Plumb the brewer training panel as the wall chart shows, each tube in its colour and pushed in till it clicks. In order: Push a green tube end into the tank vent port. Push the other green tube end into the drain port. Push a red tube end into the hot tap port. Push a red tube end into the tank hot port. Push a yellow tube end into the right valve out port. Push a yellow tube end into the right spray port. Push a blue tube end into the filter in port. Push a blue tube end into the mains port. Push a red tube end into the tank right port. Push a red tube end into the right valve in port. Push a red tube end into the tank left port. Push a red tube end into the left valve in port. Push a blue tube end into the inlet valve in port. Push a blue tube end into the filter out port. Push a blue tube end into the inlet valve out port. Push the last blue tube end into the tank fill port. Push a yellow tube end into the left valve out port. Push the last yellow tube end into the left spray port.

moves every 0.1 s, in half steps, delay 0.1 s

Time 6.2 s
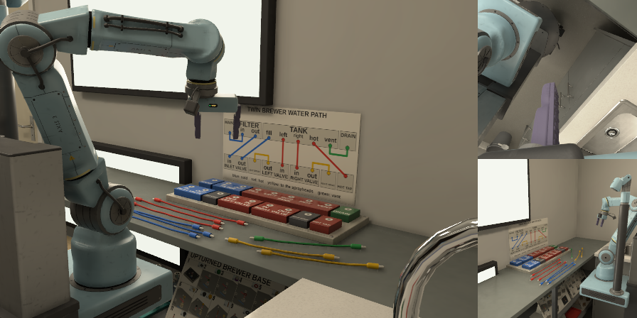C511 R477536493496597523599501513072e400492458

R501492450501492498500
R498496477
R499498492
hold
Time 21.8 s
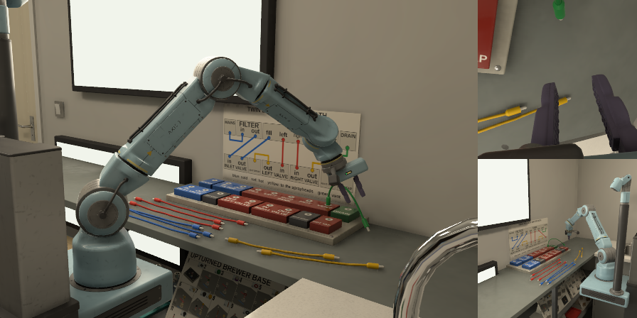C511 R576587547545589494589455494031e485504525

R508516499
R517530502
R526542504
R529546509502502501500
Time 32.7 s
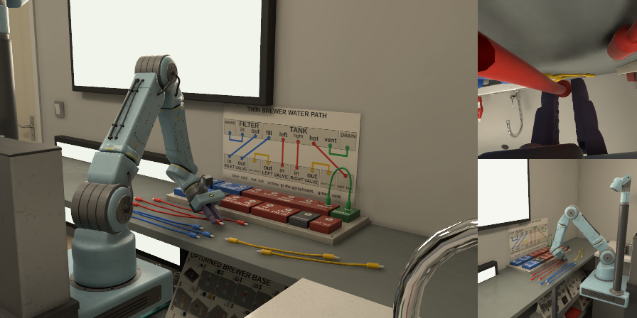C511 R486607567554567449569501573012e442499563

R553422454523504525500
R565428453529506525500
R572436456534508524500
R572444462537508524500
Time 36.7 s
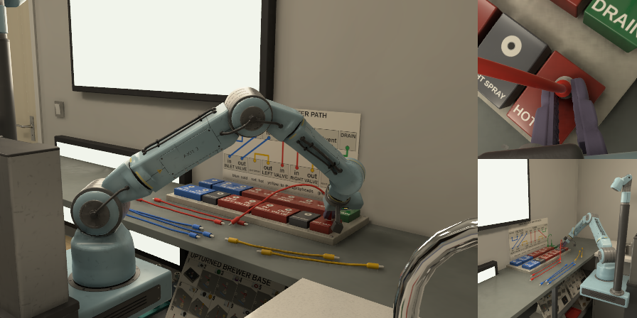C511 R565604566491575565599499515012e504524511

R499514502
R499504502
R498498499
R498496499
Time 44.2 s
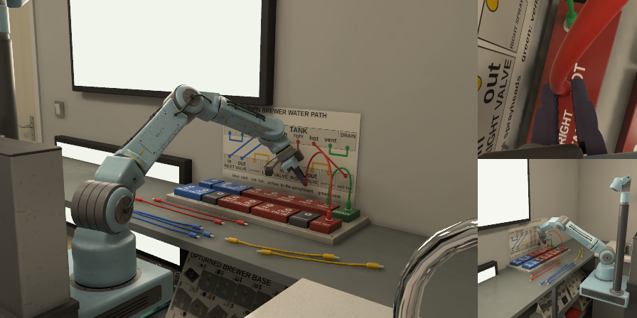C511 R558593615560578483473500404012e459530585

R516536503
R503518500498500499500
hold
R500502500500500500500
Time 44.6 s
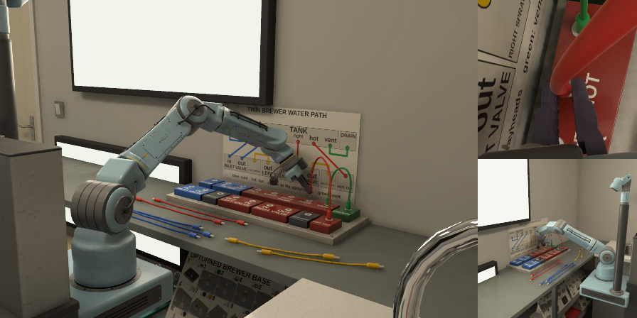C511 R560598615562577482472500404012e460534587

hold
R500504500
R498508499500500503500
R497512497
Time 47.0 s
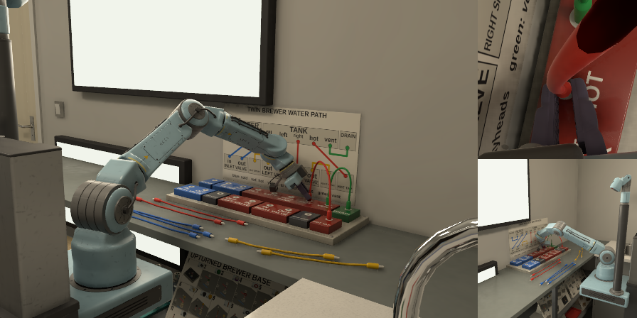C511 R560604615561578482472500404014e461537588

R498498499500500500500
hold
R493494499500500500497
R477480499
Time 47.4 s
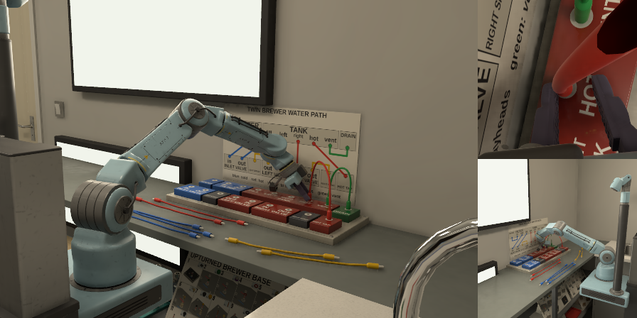C511 R560604615561578483472500404030e460536588

R456464486505500504500
R438456452514500515500
R433462424522500524500
R441478412525498532500
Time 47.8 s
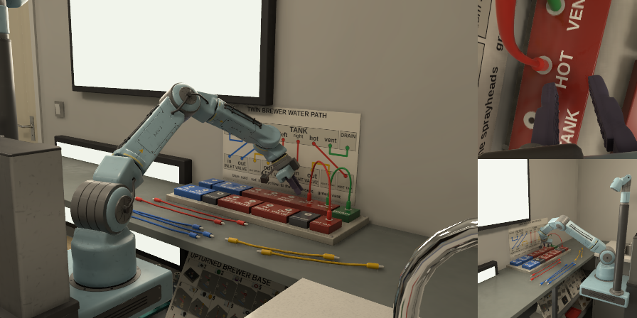C511 R548596606553584491472507404027e454518578

R449488409527496536500
R458490405525494538500
R464494410523492541500e543444386
R468500414520492544500
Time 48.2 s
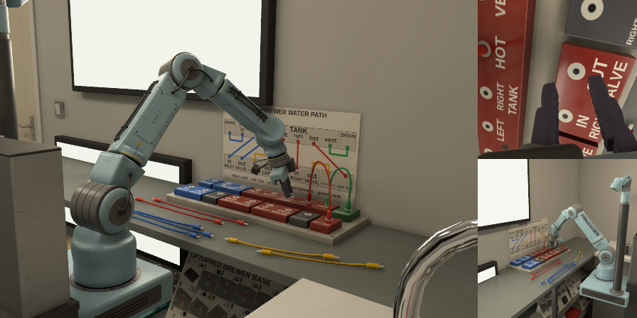C511 R538594587528596509473517405027e461501554

R470500413519490545500
R471500411518490547500
R474502414515490550500
R477504414511490552500
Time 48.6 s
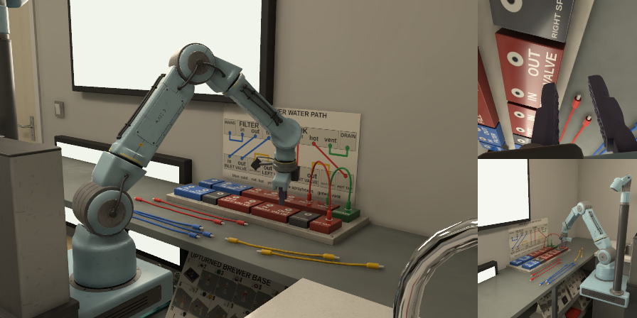C511 R532594568493597523472520406027e471498535

R479506411508492552500
R481510409505492552500
R482512408504492554500
R485518405501494554500
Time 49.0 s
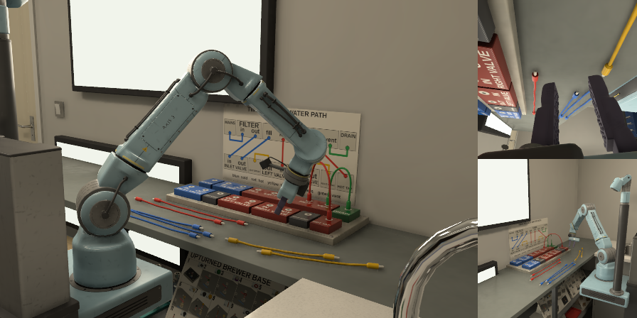C511 R527595549456586525471514405027e484504525

R486524406501496551500
R490536417500498545500
R492546433497498537500
R496546459498498527500
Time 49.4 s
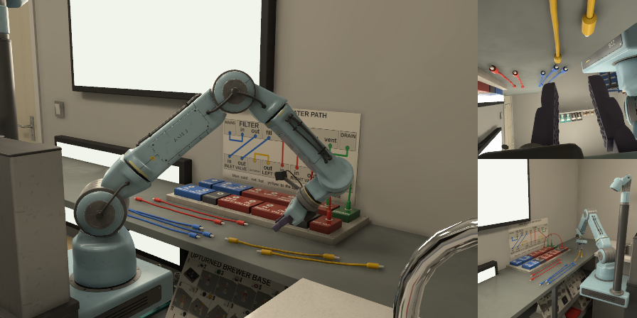C511 R525602531430567524470503405027e498516517

R497536482498498517500
R500520494499500507500
hold
hold
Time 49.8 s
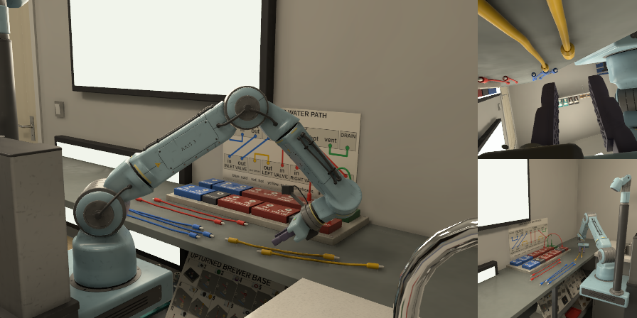C511 R524607528425561524470501405027e502521515

hold
R485512503
R469526502
R469534502
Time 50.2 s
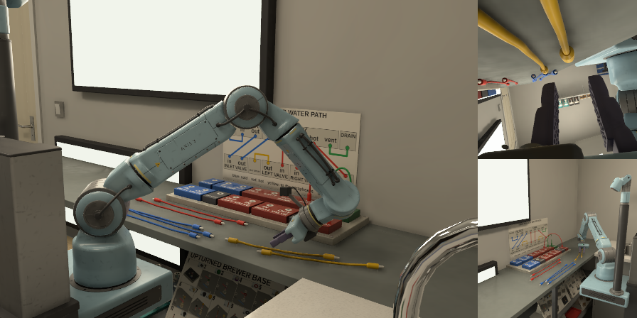C511 R521610529425561524470501405027e502521516

R479536503
R489530504499498502500
R496518502499498502473
R500508500498500499500
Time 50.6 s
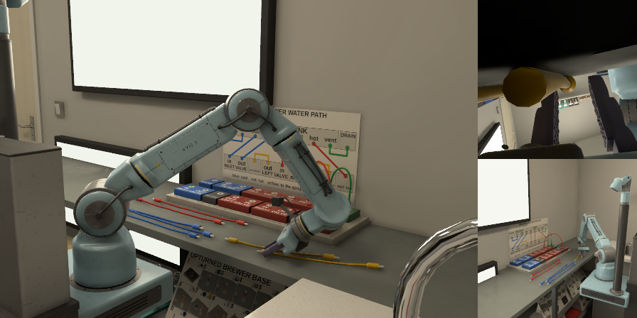C511 R518616529424561523471500404027e503523518

hold
hold
hold
hold
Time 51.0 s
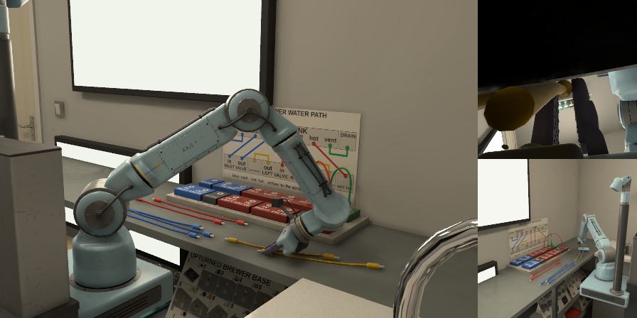C511 R518616529425562523471500404013e503523518

R500498500
R500480503503502497500
R502458507507506492500
R507436517510512479500
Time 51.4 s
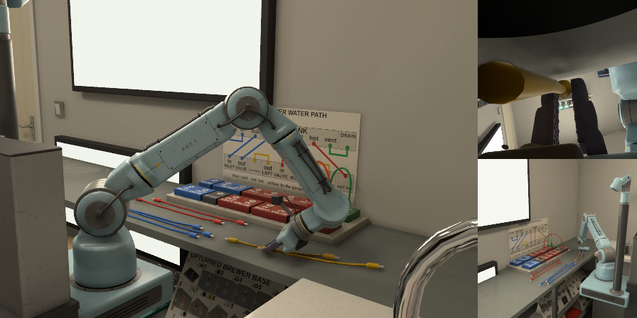C511 R518612530427563526469503405012e500519517

R512422526516518466500
R512416535518520455500
R514420536515520449500
R516426543509518447500
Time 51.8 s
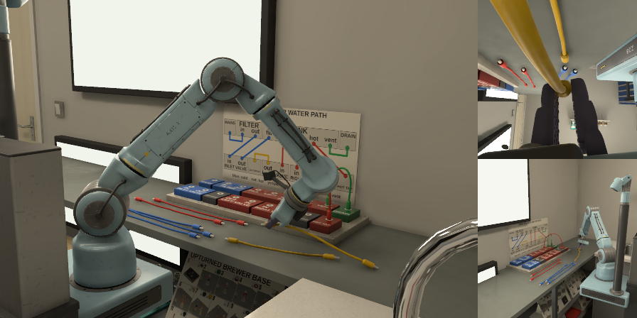C511 R521595537454578542460524411012e483501515

R515432544506514444500
R515438547499512443500
R518442550492510445500
R520446554486510446500
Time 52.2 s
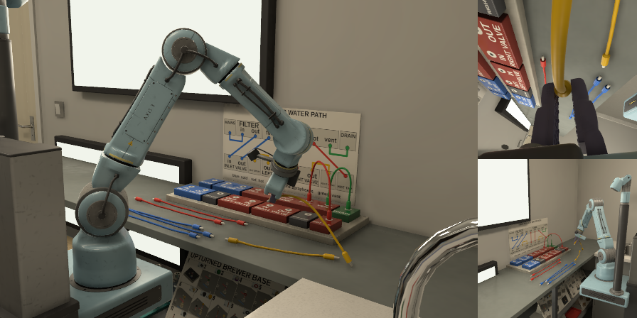C511 R524581547493590544466539415012e462488517

R521450558481510449500
R520460557477512456500
R521470558475512462500
R520478557475512468500
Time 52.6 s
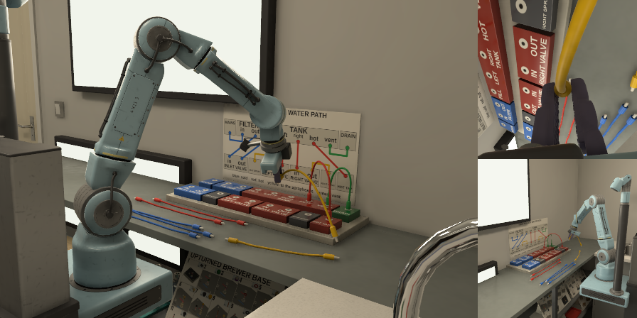C511 R529572559527592528472535411012e448484522

R518486555476514476500
R520494554476518479500
R520500554474520481500e497520571
R520514560475526483500
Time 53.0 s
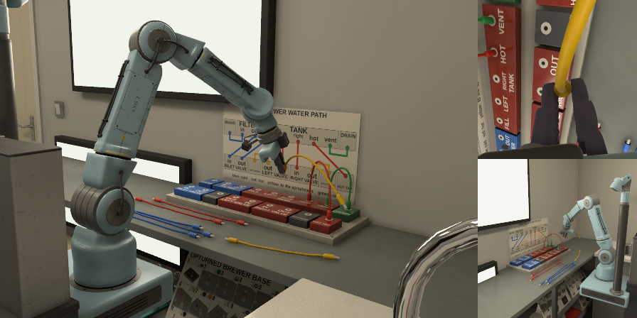C511 R533570571544589506466523409012e446487536

R524528563473532485500
R525550566471534488500
R521568561471536491500
R519582545474526493500e524588610
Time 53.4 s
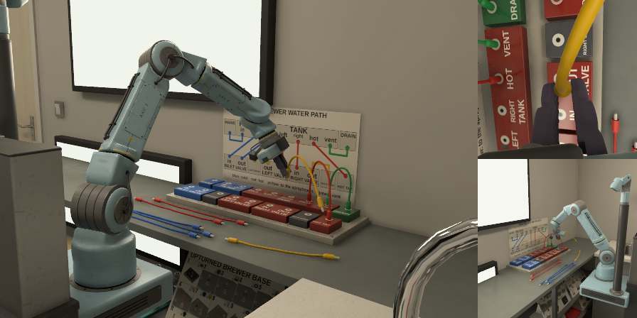C511 R538580584550583476445509417012e448501563

R511592533480512496500e526578580
R507578517487502500500
R502556507494500500500
R500532503497500500500
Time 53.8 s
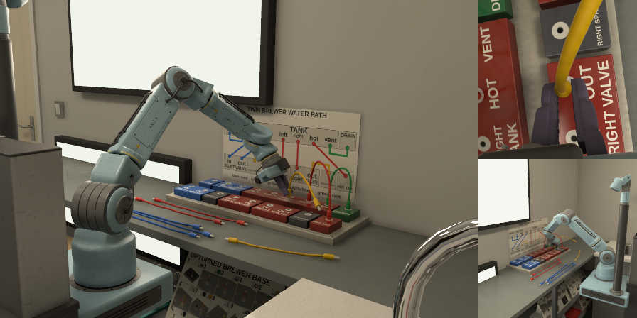C511 R540596589550579464441500419012e452514576

hold
hold
hold
hold
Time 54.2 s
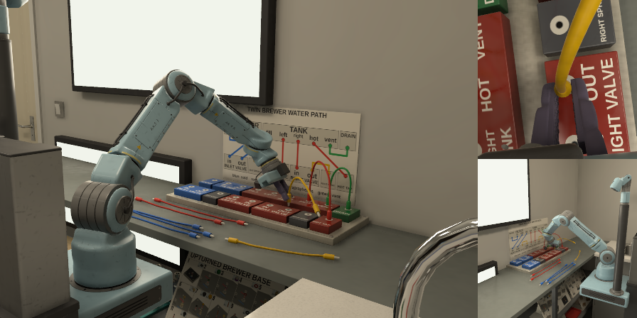C511 R540598590550579464441500419012e452515577

R498504499498500499500
R498510499
R498512499498500499500
R501512498
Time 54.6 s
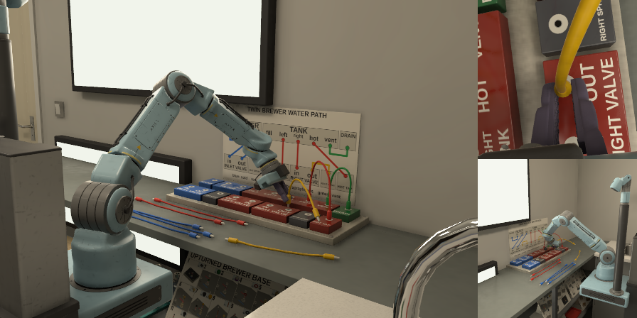C511 R540600589550578463441500419012e452516578

R500512500
R500516500
R500518500
R498522499500500500500
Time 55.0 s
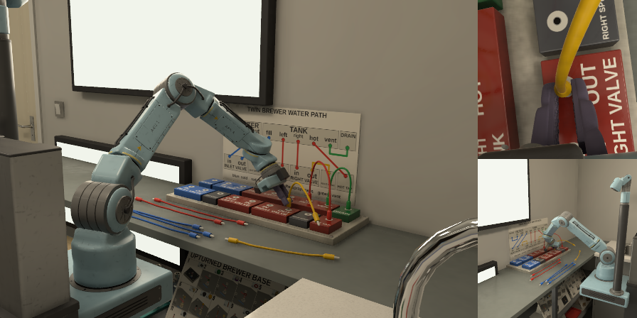C511 R540602589551578463441500419012e452518579

R500532500
R500534500
R500542500
R500548500
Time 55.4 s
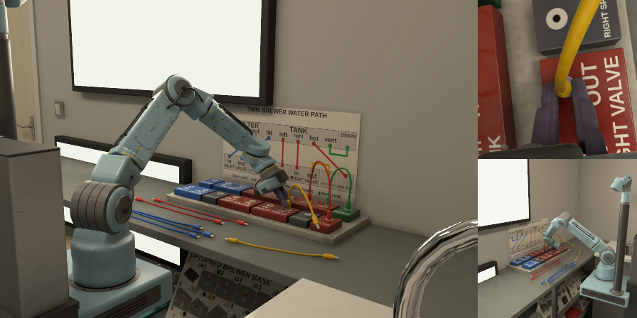C511 R540604589552577462441500419013e452520581

hold
R498538499
R498526499
R498514499
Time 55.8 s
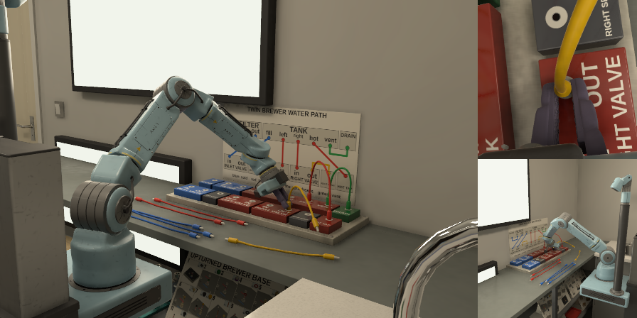C511 R540604589552577462441500419012e452520581

R498504499
R498496499
hold
R497494500
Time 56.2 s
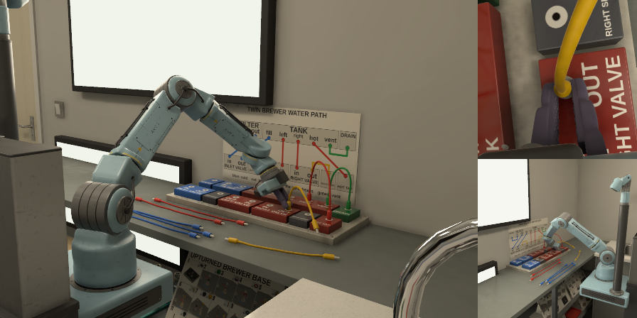C511 R540604589551578463441500419012e452519580

hold
hold
hold
R498500499500500500500
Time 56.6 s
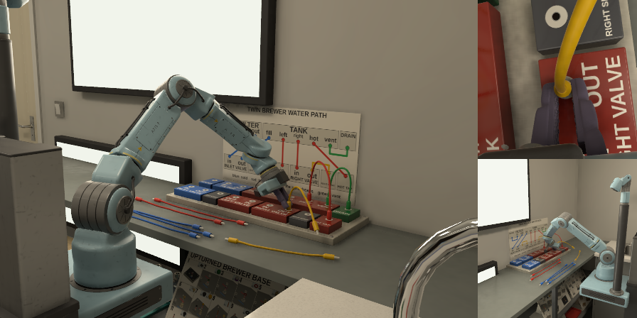C511 R540604589551578463441500419012e452519580

hold
hold
hold
R500500500500500500500
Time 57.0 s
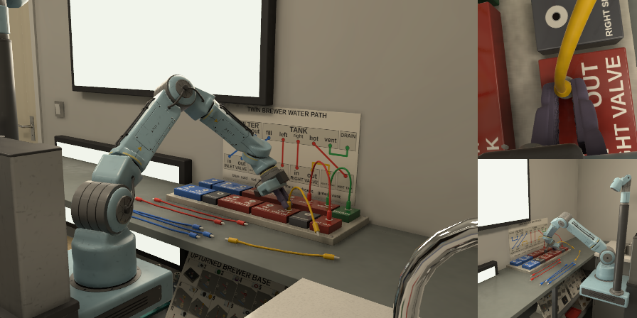C511 R540604589551578463442500419012e452519580

hold
hold
hold
R500500500500500500518
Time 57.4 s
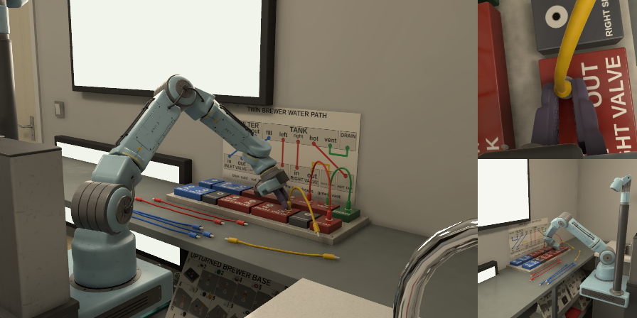C511 R540604589551578463442500419012e452519580

hold
hold
hold
R496494499
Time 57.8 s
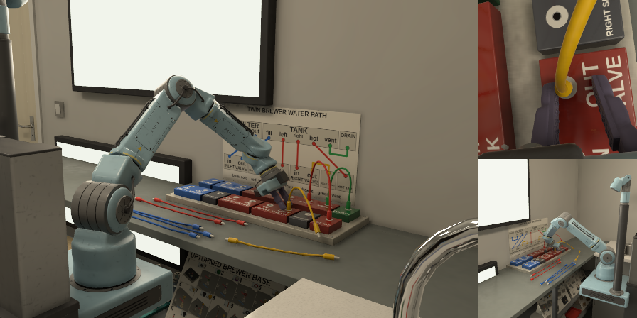C511 R540604589551578463442500419031e452519580

R482476503499500502500
R466452502496494505500
R452436479490480512500
R446430456484466518500
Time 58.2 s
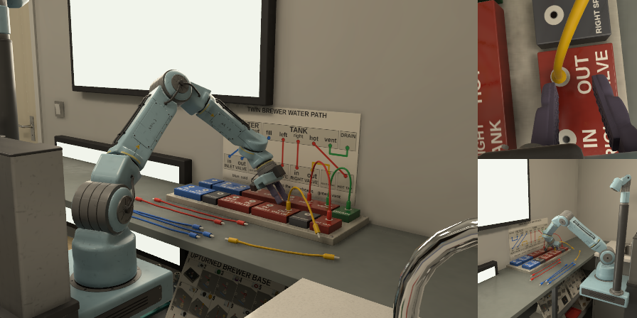C511 R534595588550579464447495415031e447511575

R453440444480458520500
R462452440479454521500
R470460440479454521500
R476466439479454521500
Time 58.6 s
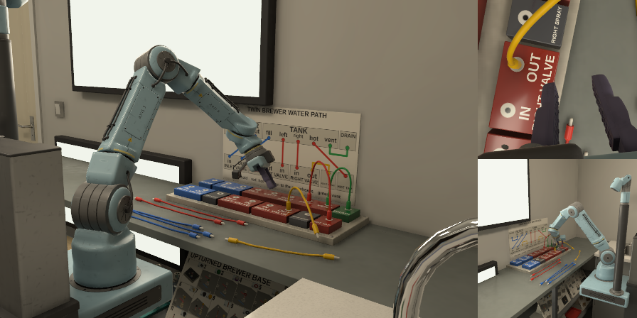C511 R525584576549582469481476405031e442496558

R480470440479452519500
R483474440479452519500
R484478439479454519500
R487482439480452517500
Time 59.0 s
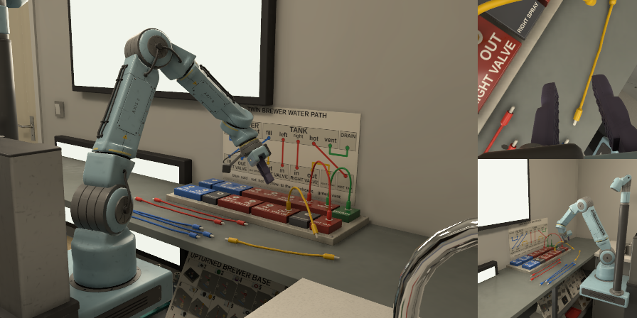C511 R521578562547584473519461410031e440487542

R491484437481452516500
R495488432481452516500
R499494431481452516500
R503500429481450516500
